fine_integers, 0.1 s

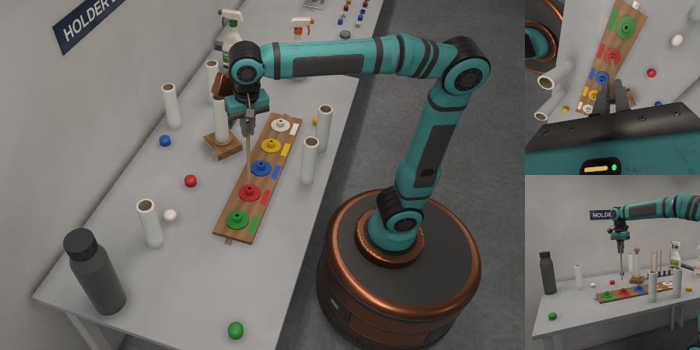R 566 173 296, 0 -1 -100, 82 57 -1, 10. Base. Camera 304 1065 1145, 16 -65 -74, -97 -25 1
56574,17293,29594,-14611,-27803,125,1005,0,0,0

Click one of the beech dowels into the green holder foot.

57183,23903,28832,-14003,-28114,-49,13,6,-5,2
